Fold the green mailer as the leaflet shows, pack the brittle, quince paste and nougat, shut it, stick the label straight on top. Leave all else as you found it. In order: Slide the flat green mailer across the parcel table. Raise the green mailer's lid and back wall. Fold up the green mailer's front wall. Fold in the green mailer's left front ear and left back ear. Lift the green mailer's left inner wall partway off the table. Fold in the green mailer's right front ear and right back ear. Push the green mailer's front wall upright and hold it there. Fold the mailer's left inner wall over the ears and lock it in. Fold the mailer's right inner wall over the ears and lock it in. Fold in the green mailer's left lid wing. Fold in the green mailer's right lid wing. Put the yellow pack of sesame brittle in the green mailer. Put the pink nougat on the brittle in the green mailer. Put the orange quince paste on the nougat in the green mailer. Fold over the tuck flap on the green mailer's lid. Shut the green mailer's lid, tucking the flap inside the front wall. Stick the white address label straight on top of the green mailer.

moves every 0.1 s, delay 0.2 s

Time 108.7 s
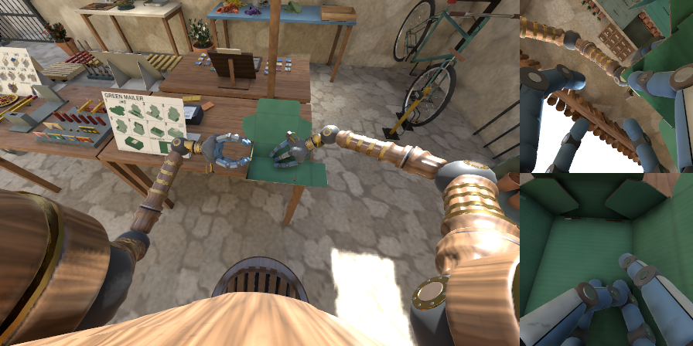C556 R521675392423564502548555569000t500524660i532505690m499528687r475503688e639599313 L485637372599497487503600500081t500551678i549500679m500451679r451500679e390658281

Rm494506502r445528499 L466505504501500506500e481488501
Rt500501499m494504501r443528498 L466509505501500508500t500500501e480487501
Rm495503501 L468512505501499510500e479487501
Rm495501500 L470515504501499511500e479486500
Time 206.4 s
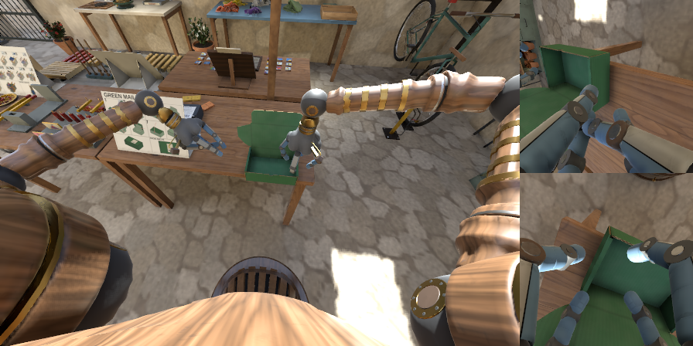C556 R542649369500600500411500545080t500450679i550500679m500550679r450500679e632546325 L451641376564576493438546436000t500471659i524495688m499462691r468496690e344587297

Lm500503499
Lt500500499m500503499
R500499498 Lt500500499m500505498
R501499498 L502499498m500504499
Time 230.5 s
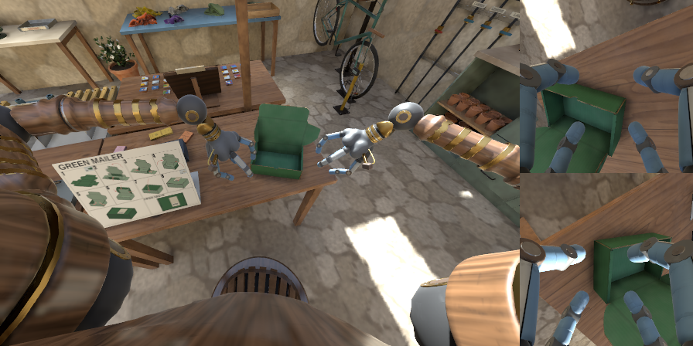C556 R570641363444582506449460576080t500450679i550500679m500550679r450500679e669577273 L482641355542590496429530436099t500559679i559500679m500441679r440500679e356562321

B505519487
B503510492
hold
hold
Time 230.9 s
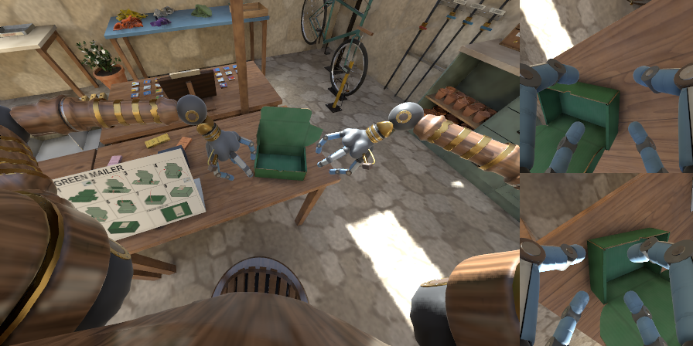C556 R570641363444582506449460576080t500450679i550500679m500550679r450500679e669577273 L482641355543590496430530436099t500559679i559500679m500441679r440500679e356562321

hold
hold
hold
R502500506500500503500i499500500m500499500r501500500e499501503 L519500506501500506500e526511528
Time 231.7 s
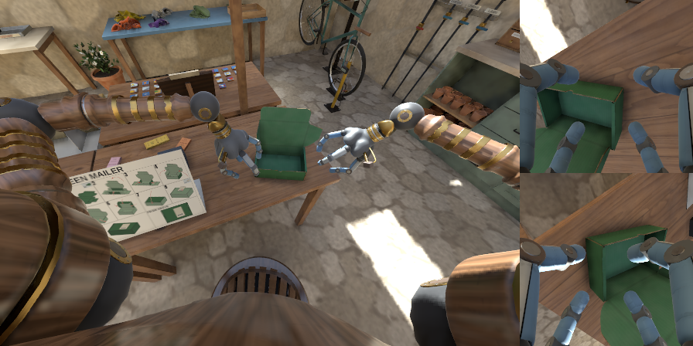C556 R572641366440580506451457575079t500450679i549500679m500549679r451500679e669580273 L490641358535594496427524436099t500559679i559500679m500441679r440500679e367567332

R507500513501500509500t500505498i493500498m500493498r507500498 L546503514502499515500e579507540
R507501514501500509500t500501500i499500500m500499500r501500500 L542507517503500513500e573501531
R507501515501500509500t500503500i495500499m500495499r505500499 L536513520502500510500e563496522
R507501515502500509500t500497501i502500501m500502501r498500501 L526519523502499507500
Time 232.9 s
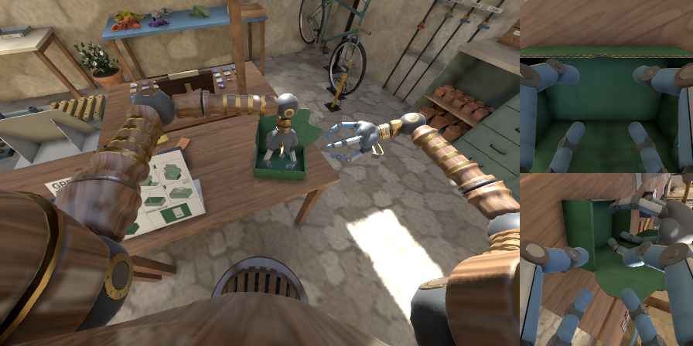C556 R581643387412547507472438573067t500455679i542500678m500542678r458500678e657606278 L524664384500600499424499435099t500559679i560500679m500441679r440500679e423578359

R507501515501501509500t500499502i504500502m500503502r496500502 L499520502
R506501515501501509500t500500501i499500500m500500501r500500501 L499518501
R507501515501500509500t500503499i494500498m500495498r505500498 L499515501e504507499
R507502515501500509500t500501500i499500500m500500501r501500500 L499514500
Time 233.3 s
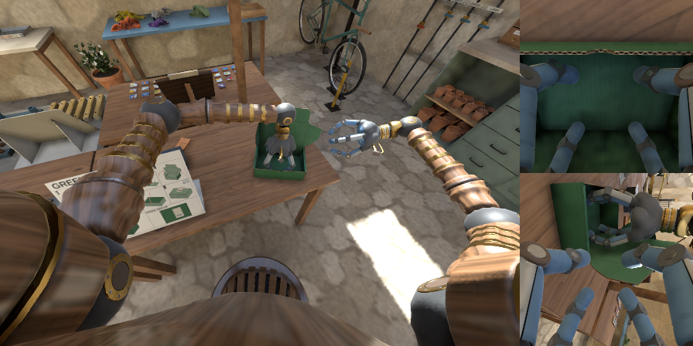C556 R584643394406534507482434573061t500458678i539500678m500539678r462500678e652612284 L524674387500600499424499435099t500559679i560500679m500441679r440500679e425584358

R507501515501500509500t500503499i496500499m500496499r504500499 L499514500
R504501511501500507500t500500501i504500502m500503502r496500502 L499512500
Ri503500501r497500501e493499512 Lr500499501
R499500501m500503501 Lr500498501
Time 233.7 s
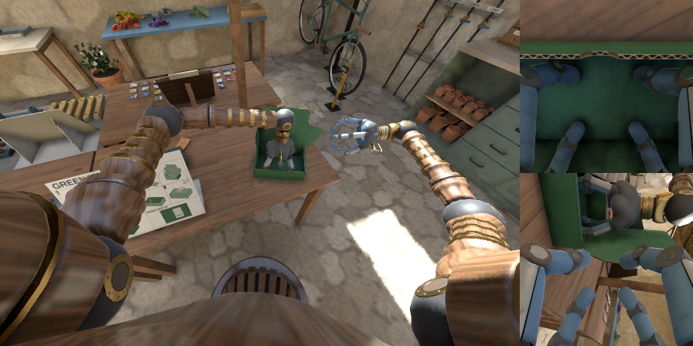C556 R588644401402520507491431572059t500460678i537500678m500538678r463500678e645616293 L524680388500600500424500435099t500560679i560500678m500441679r440501678e426587358

Lm500498501
R499499500500500500500 Li500499501
Lr500497501
hold
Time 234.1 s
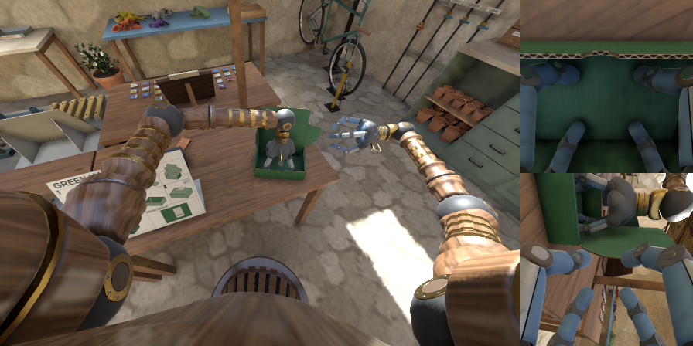C556 R589644403402518508493430571060t500460679i540500679m500540679r460500679e643616295 L524680388500600500424500435099t500560679i560501678m500442678r440501678e426587359

Li500498501m499497501
hold
R500499502 Lr500496501
Li500498502r500496502
Lm499496502
hold
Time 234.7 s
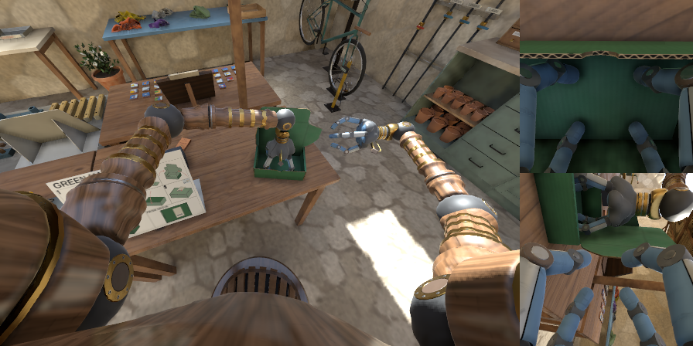C556 R589644403402517508493430571061t500460679i540500679m500540679r460500679e643615296 L524680388500600500424500435099t500560679i560501678m500441678r440501678e426587359

Lr500495502
R498500503 Li500497501
R496500520 Lm499495501
R493499536
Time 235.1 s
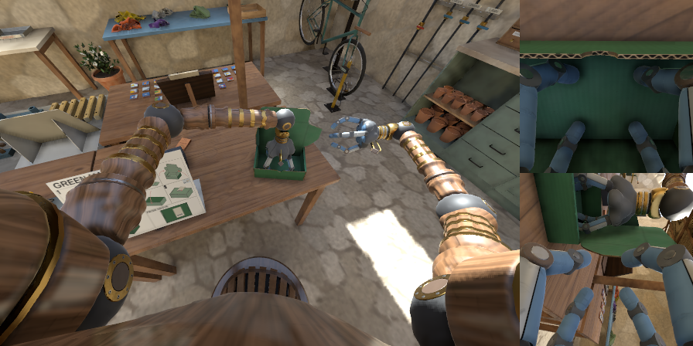C556 R589644404402517508493430571061t500460679i540500679m500540679r460500679e643615296 L524680388501600500424501435098t500560679i560501679m500441679r441501679e426587359

R486499538 Lr499495501
R481499531
R475499518 Lm498495501
R469499508 Lr499494502
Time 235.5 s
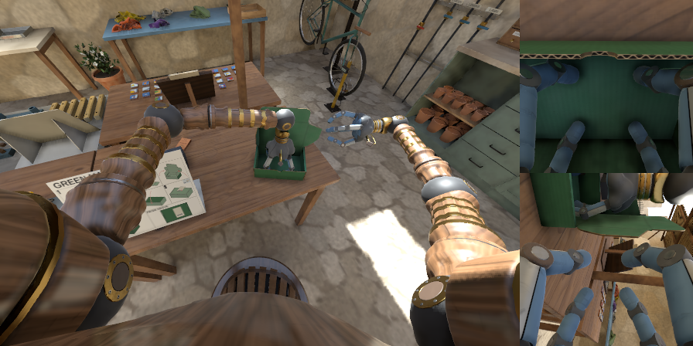C556 R586644416402517507493430571061t500460679i540500679m500540679r460500679e634611310 L524680388500600500424501435098t500559679i560500679m501441679r441501679e426587359

R466499502 L499512499m498494501
R467499498
R479500489 Lr498494501
R492499481
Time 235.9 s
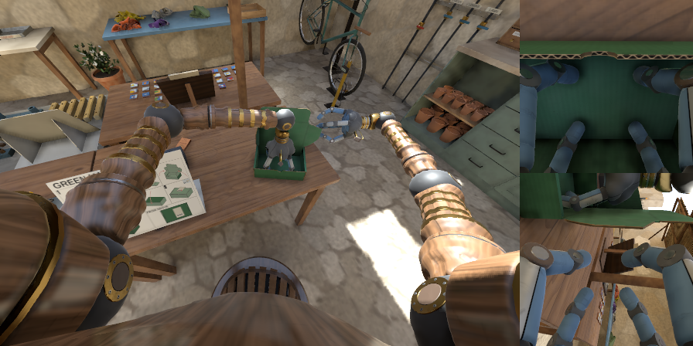C556 R574644421402518507493430571061t500460679i540500679m500540679r460500679e629612314 L524679388500600500424501435099t500559679i560500679m500441679r441501679e426587359

R497499476 Lr498494501
R496499475
R493501477e510510479 Lm498496500r498493501
R489500480t500498500i504499501m500503500r497500500e508508483
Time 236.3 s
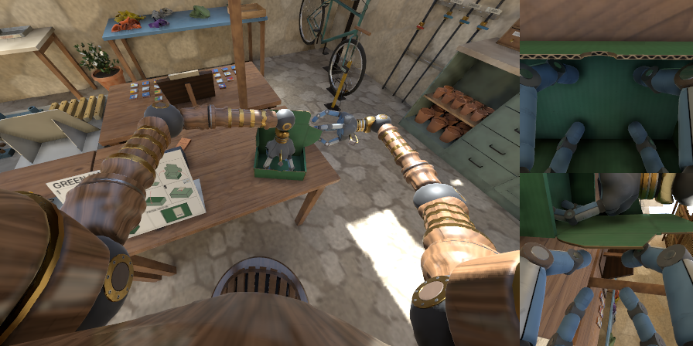C556 R568644414402518508493430571061t500460679i540500679m500540679r460500679e634619305 L524679388500600500424501435100t500559679i560500679m500440679r441501679e426587359

R485500483t500497500e503508487 Lm499496500
R483499488t500495501i505499501e500508492 Lt500501500
R481499492t500493501i508499501m500503500r497500500e498506497
R478500495m500502500r498500500e496505500 Lm500498501r498493502
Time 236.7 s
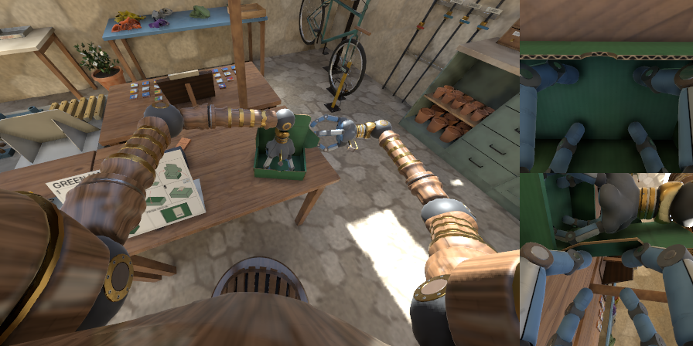C556 R564644405402518508493430571062t500460678i540500678m500542679r458500679e638623295 L524680388500600500424500435101t500559679i560500679m499439679r440500679e426587359

R476501499t500498500i512500503e494504503 Lt500501500m500499501
R475501501t500504500i507500504m500497500r503500500e493504506
R476500503t500504499i500500501m500495498r505500499e493503506 Li500497502m501499501
R485499504t500509497i487501496m500487496r512500496e495500506 Lm501500501
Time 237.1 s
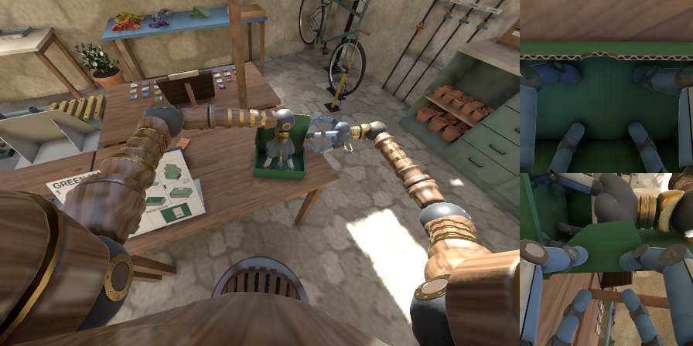C556 R557644403402517508493430571071t500454679i540500677m500544679r456500679e637625294 L524680388500600500424500435101t500560679i559500679m499439679r440501679e426587359

R491500503t500515494i476501491m500478491r522500491
R494500502t500515494i476501491m500478491r522500491
R495500502t500514494i478501490m500478490r519500491 Lm501501500
R496500502t500506498i488501495m500489495r510500496 Lr497493501
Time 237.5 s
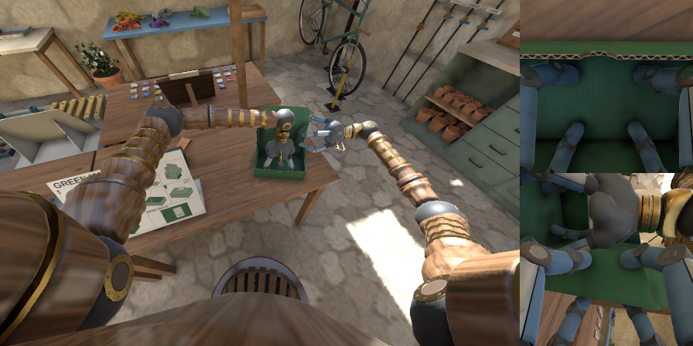C556 R550644404402517507493430571052t500463676i535499676m500534676r467500675e635626296 L524679388501600500424501435102t500560679i560500679m499438679r441500679e426587359

R496500502t500503499i492501496m501493497r507500497 Lm501502500
R496500501t500499501i497501499m501498500r502500500
R495500501t500500499i497501499m501498499r502500499 Li500497501
R495500501t500502499i495501498m500496498r504499498 Lr497492502
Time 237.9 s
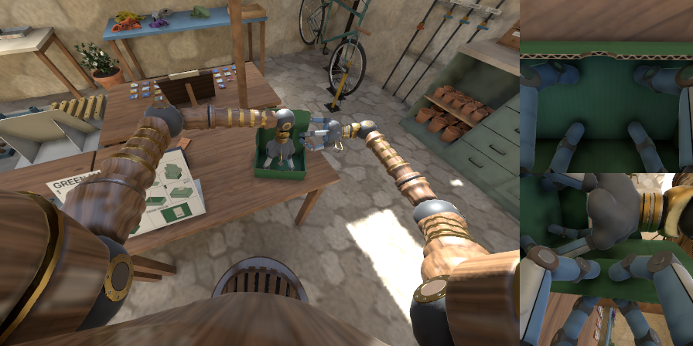C556 R549644405402517507493430571022t500476672i518499669m499517669r482500669e635626297 L524679388501600500424501435102t500560679i560500679m499439679r441500679e426587359

R496500501t500509498i489501496m501490496r510499496 Lm502503500
hold
Ri490502496m501491497r509499497
Rt500505499i488503495m501490496r510499496 Lm502503500
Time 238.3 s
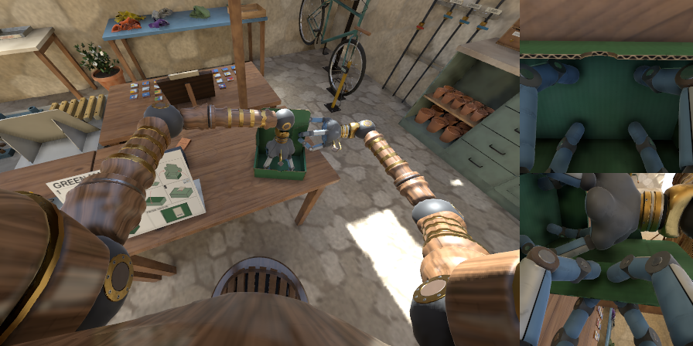C556 R547644406402517508493430571017t500478671i516498669m499515668r484501668e634626298 L524679388501600500424501434102t500560679i560500679m499439679r441500679e426587359

Ri488504494r510499495
Li500496500
Rt500503499r509499495 Lm501503499r496492501
Rt500501499i491504495m501493496r507499496
Ri492504496m501494497r506499497 Li500496501
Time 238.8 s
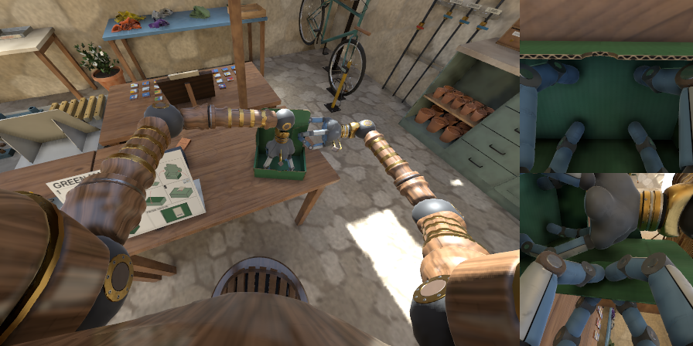C556 R548644406402517508493430571010t500483671i515496671m499513670r486501670e634626298 L524680388500600500424501434100t500560679i560500679m500440679r441500679e426587359

Rt500499500i494504497m501496498r504499498 Lt500499500r496492502
hold
Ri495505497
Rr504499498 Lm500501501
Ri496503498m501497499r503499499 Li500497502
R498501499i498501499m500499499r501500499 Lm499500501
R499501498t500499500i501500500m500501500r499500500 Lt500501500
R501501498t500498500m500501500
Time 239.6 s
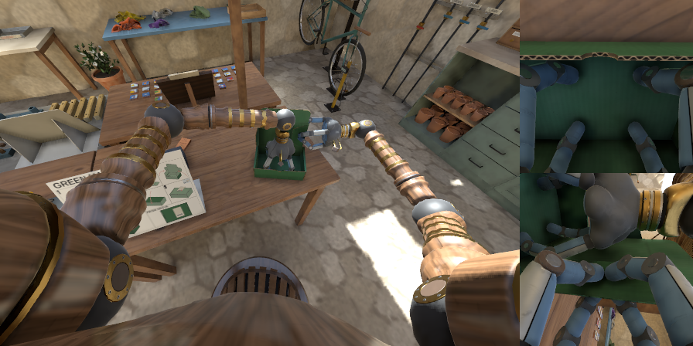C556 R548644406402517508493430571011t500482671i515496671m499513670r486501670e634626298 L524680388500600500424500435098t500559679i560500678m501442678r440500679e426587359

R502501498t500499500 Lm499499501
R503501498t500499500
R503500498t500498501i502501500m500501500r498499500
R503500498t500487503i514502503m501515503r485498504 Lm499498500
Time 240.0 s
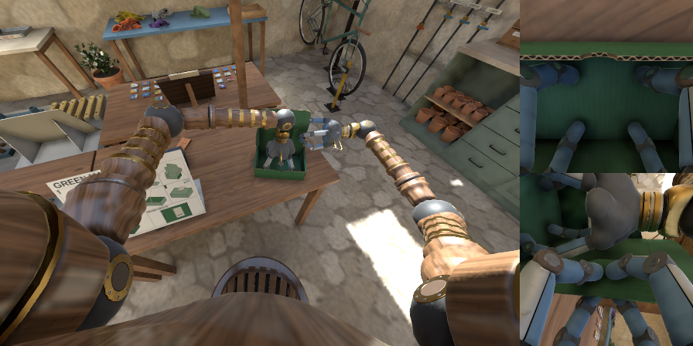C556 R548644405402517508493430571015t500480672i517496671m499515671r485502671e634627297 L524680388500600500424500435099t500560679i560500679m501442679r440500679e426587359

R504500498t500491504i514504505m502515505r485497505
R506499498t500486504i522505506m502524506r477497506 Lm498498500
R509499497t500491504i519505506m501514505r485499505
R515500497t500486503i523504504m500513503r486500503e505496498 Lm499498501
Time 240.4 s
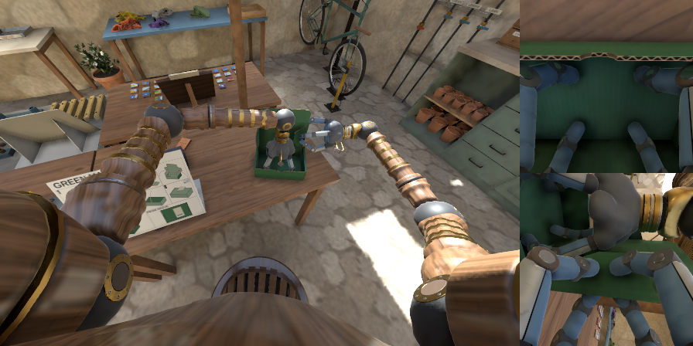C556 R550644404402518508493430571035t500471674i527497674m499525673r474501674e635627296 L524680388500600500424500435099t500560679i560500679m501441679r440500679e426587359

R523500497t500493502m500505502r495501502e507494498 Li501498502m499498501
R534500497t500495501m500503501e508492498
R540500498i496499499r499500500e507492499 Lm499497501
R526499499i491498499m500501500e504494501
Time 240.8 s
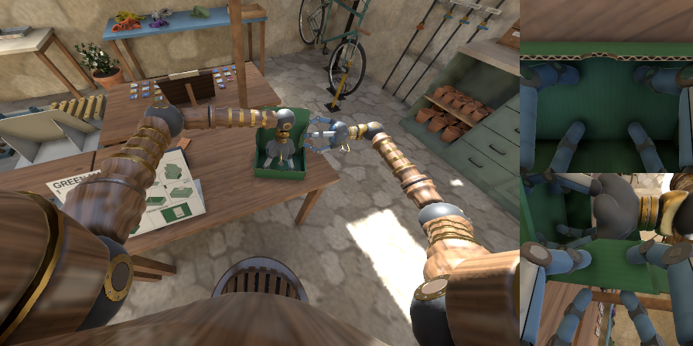C556 R557644403402517508493430571064t500458678i550502680m500542678r457500678e637626294 L524679388500600500424500435099t500560679i559500679m500441679r440500679e426587359

R507500499
hold
Ri497500500
hold
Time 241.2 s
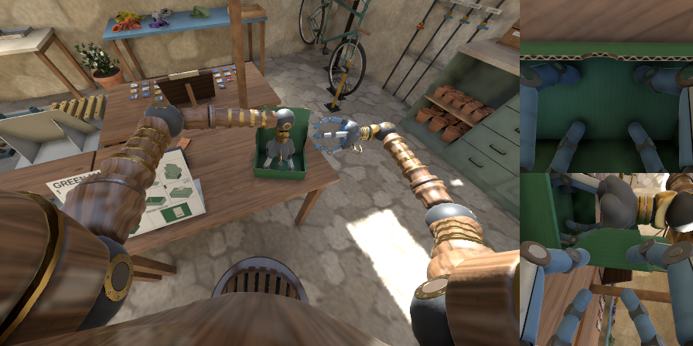C556 R569644402402517508493430571066t500457679i546500679m500543679r457500678e640624293 L524679388500600500424500435099t500560679i559500679m500441679r440500679e426587359

Ri499500500 Lm499496500
hold
R499501500 Li502499501
hold
Lr496493502
Lm500499500
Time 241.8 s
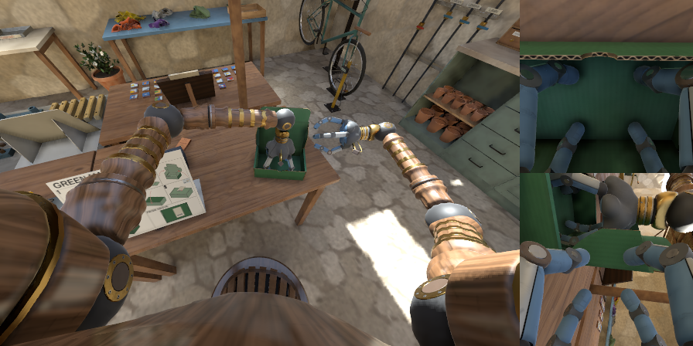C556 R568644402402517508493430571066t500457679i543500679m500543679r457500678e640624293 L524679388500600500424500435101t500560679i559500679m499439679r440500679e426587359

hold
R507497493 L499507499
R522493480 L499496498500501500500
R532490470500501499500e518499471 L499485497i502499501m500501500e499491502
R532488467500501498500e519496469 L499474496i500500499m500502500r499500500e497486502
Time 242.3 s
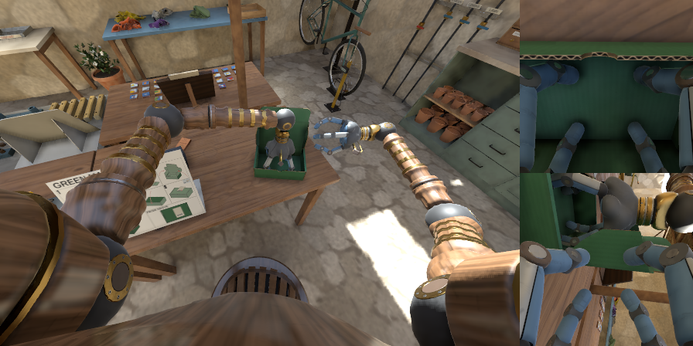C556 R570644401402518508493430571066t500457679i543500679m500543679r457500678e640624291 L524679388500600500424500435102t500560679i560500679m500439679r441500679e426587359

R526488468499501495500t500499500i501500500m500501500e518493472 L498466493i499501499r503505499e496483502
R519490472498502492500e519489475 L497461491r503506498e495482502
R513492476497503488500t500498500i502500500m500502500r498500500 L494460485i499501500e494480502
R509494478496503485500 L491461477499501500500r501502499
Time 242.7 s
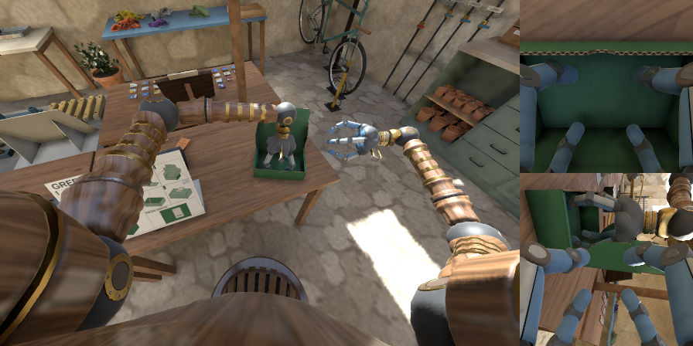C556 R583640388403521510492431572067t500457679i543500679m500543679r457500678e648623276 L523670386500600501424500435101t500560679i561499679m500440679r438495680e424581359

R506495479496504484500t500498500i502500500m500502500 L483467472
R505495478497504484500 L473477469r500501500
R505494478497504484500t500498500i502500500m500502500r498500500 L463487470i501500500e464493491
R505494479496504484500 L456495473499499501500e460496488
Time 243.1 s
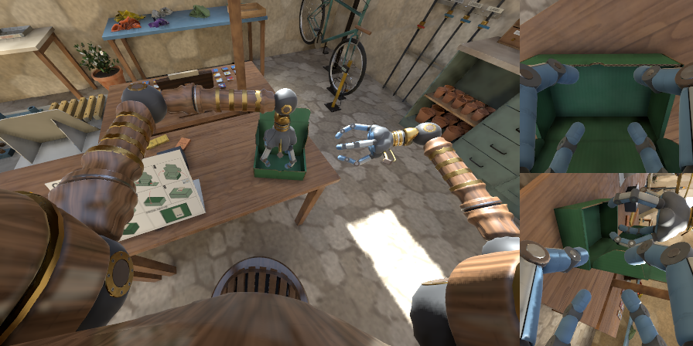C556 R588638379410542514483437576070t500455679i545500679m500545679r455500678e658615264 L520653377500600501423501436100t500560679i560500679m500440679r440499679e417573359

R506494480496504484500t500498500i502500500m500502500r498500500 L452499480499498501500e458499485
R506495479496504484500e515463489 L449501489499497500500e455500481
R505495479496504484500t500498500i502500500m500502500r498500500e514461490 L448501499499496500500e456499478
R505495479496504484500e512461492 L449500508499494501500e459499478
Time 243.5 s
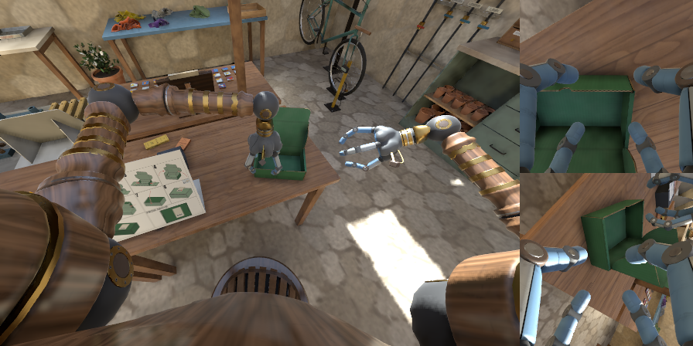C556 R591637370424563517474447581074t500453679i547500679m500547679r453500679e666602256 L502649366500600501424501435100t500560679i560500679m500440679r440500679e399570353

R505495480497504484500t500498500i502500500m500502500r498500500 L452500517499493501500t500501500i501500500m500499500r499500500e467500480
R505495480496504484500 L458500525499494501500e473498483
R504496484497503487500 L464500533500494500500e483498488
R502498492 L470500540500493500500r499500500e490498493
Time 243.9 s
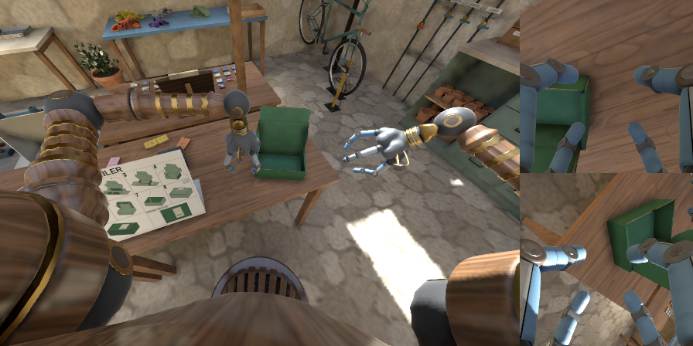C556 R595635361443580518468458585078t500451679i549500679m500549679r451500679e672584251 L481650369500600500430500429100t500560679i561500679m500440679r440500679e380570343

L472500543500493501500
R500500500499500500500 L471500542501493501500
R499499499 L467500537501493500500t500501500i501500500m500499500r499500500
L462499531501494500500e491499493
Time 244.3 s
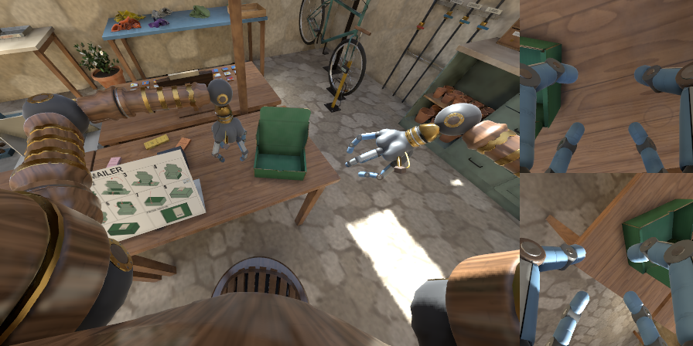C556 R597635357453586518466464587080t500450679i550500679m500550679r451500679e673577250 L467650386500600499437499422102t500561679i561500679m500439679r439500679e374569339

L457499525501494500500e489497491
R499499499 L453499520501493501500e486498488
L450500516501493501500e483501485
L448501515501493500500e483500485
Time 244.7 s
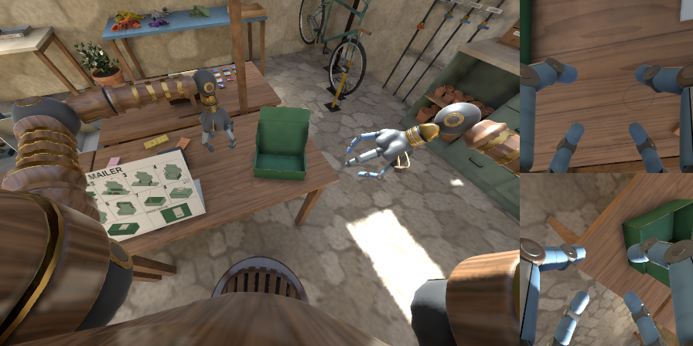C556 R597635357453587517466465587080t500450679i550500679m500550679r451500679e673576250 L451650401501600499445499416103t500561679i562500679m500439679r439500679e369569335

L448500515501493500500t500501500i501500500m500498500r498500500e485499486
L448499514501493500500e488500488
L448499513500493500500r499500500e489501488
L448501514500493501500t500501500e492501491
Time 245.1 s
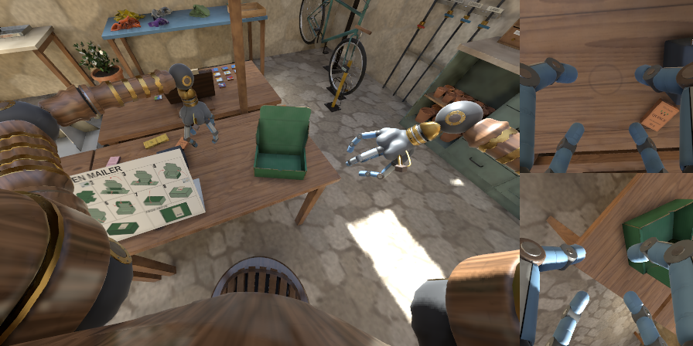C556 R597634357453587517466465587080t500450679i550500679m500550679r451500679e673576250 L428649408500600500454500411103t500562679i562500679m500438679r438500679e362567328

L449502514501493501500e493502492
L449502514501494501500e495504494
L448503513500494501500t500501500i501500500r499500500e497502496
L448505513500494500500e499504498
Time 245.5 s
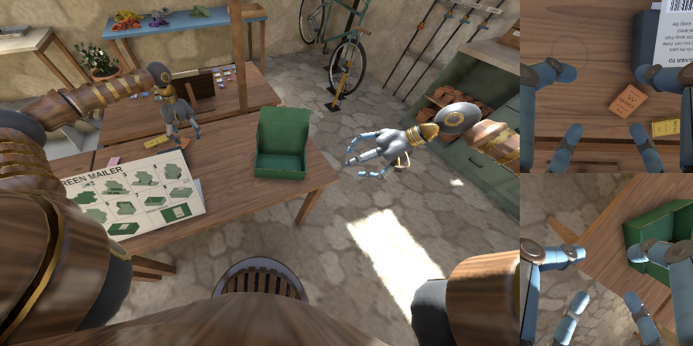C556 R597635357453587517466465587080t500450679i550500679m500550679r451500679e673576250 L406650414501600500464500407106t500563679i562500679m500437679r437500679e357568322

L449505514501495500500e500505499
L449506514501495501500i501500500e503504503
L450507513501495501500e505506506
L450507513501495501500e507506507
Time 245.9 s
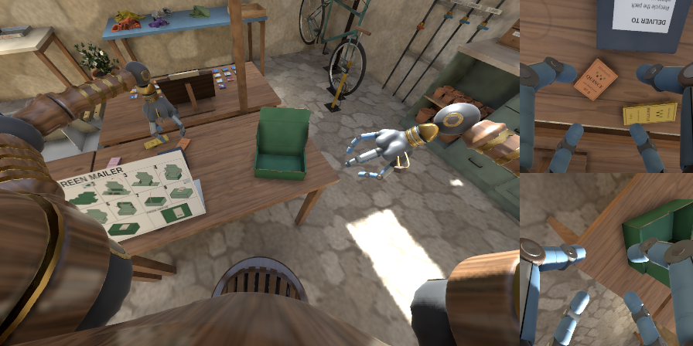C556 R597635357453587517466465587080t500450679i550500679m500550679r451500679e673576250 L383653421501600499472500404107t500563679i563500679m500437679r437500679e355571320

L449507513501494501500t500501500i501500500m500498500r499500500e511507513
L449507513501494502500e514506515
L462505510501496502500i501500500e514504515
L483502504r499500500
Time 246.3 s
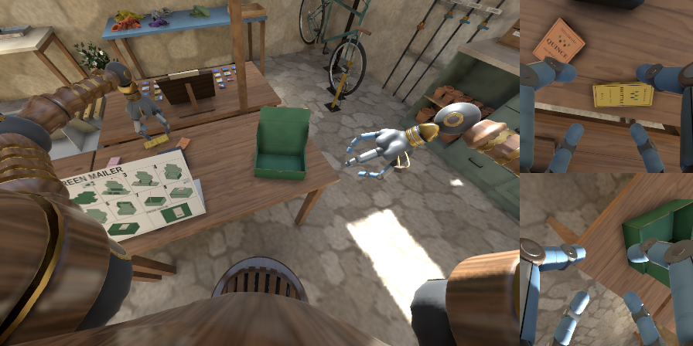C556 R597635357453587517466465587080t500450679i550500679m500550679r451500679e673576250 L360656427502600499480500402107t500564679i564500679m500437679r437500679e358573323

hold
hold
hold
hold
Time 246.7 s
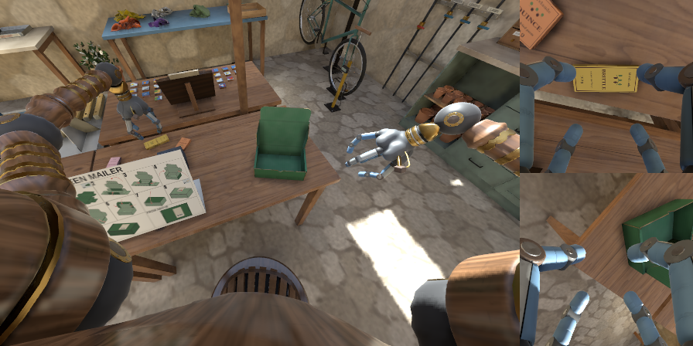C556 R597635357453587517466465587080t500450679i550500679m500550679r451500679e673576250 L350658429501600500484500401109t500564679i564500679m500435679r436500679e361573326

L501499501500500500500
R501499498 L501499502
R501499498
L501499499
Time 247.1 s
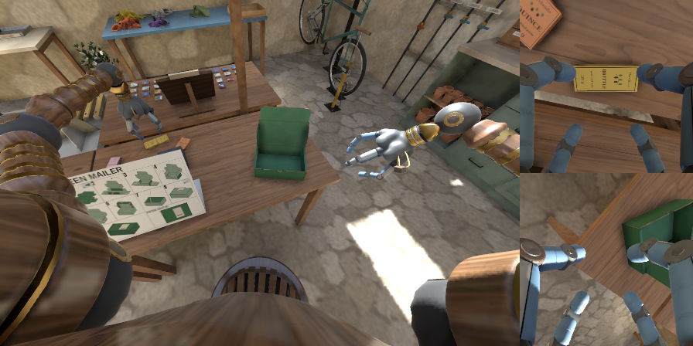C556 R597635357453587517466465587080t500450679i550500679m500550679r451500679e673576250 L350657430500600500483500401109t500564679i564500679m500435679r436500679e361573326

hold
hold
L500517499
L500533499
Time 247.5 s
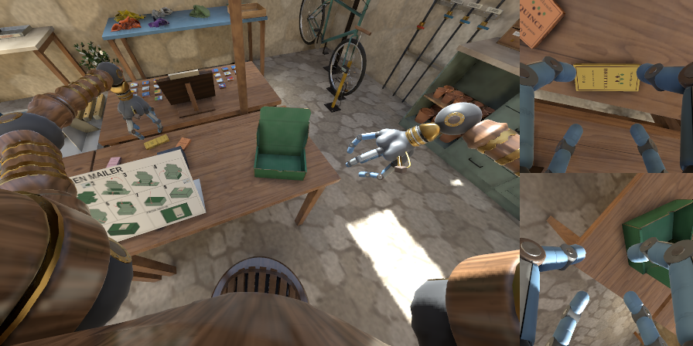C556 R597635357453587517466465587080t500450679i550500679m500550679r451500679e673576250 L350657430500600500483500401109t500564679i564500679m500435679r436500679e361573327

L500538498500501500500
L500531499
L500524499
L500518498e509510507
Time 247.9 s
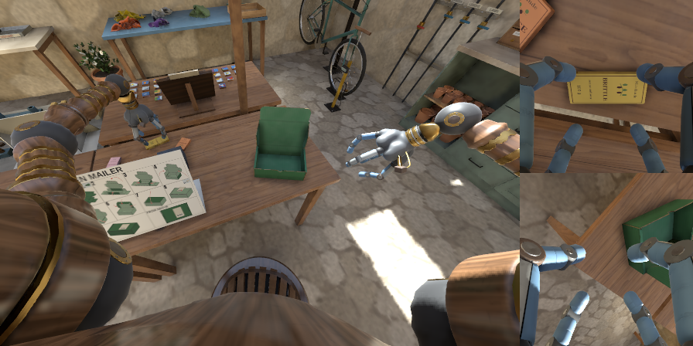C556 R597635357453587517466465587080t500450679i550500679m500550679r451500679e673576249 L350671430500600500483500402109t500564679i564500679m500435679r436500679e364580328

L500514498e507506505
L501512498
hold
L500501499
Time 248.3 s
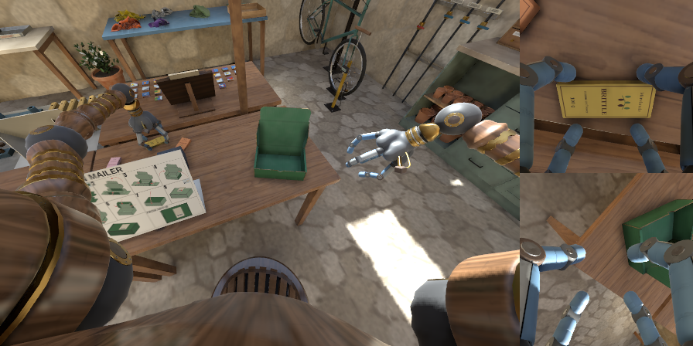C556 R597635357453587517466465587080t500450679i550500679m500550679r451500679e673576250 L350679430500600500483500402109t500564679i564500679m500435679r436500679e366585329

L500500499
Lt500498500i497500500m500503500r502500500
Lt500492500i492500500m500508500r508500500
Lt500488500i488500500m500512500r512500500
Lt500488500i488500500m500512500r512500500
Lt500488500i488500500m500512500r512500500
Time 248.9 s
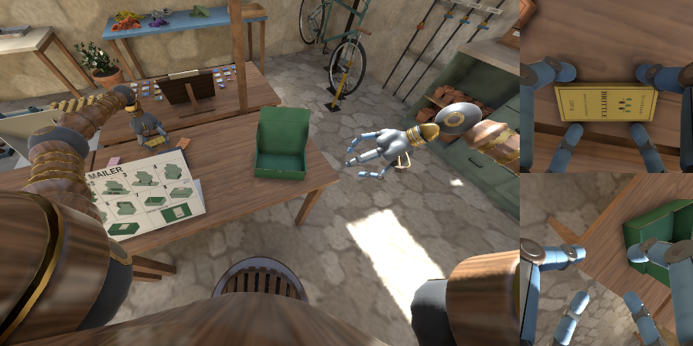C556 R597635357453587517466465587080t500450679i550500679m500550679r451500679e673576250 L350680430500600500483500402105t500562679i563500679m500438679r437500679e367586329

Lt500496500i488500500m500512500r512500500
Lt500499500i492500500m500503500r501500500
Lt500496498i494500498m501506498r506500498
Lt500490497i489499496m502511496r512501496
